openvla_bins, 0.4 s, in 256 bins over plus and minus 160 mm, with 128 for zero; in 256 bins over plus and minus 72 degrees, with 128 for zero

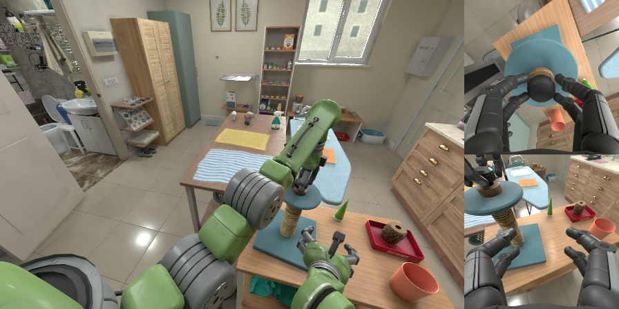R 269 256 492, 50 2 87, 82 32 -48, 80, tips 19 -48 147, 18 48 146, -18 48 146, -18 -48 146. L 249 103 617, 0 83 56, 71 -39 58, 41, tips 19 28 147, 18 -29 147, -18 -29 147, -18 29 146. Camera 759, 0 -83 -56

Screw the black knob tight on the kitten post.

128 128 128 128 128 128 161 128 128 128 128 128 128 128 128 128 128 128 128 128 127 128 128 61 84 83 128 128 128 128 128 128 128 128 128 128 128 128
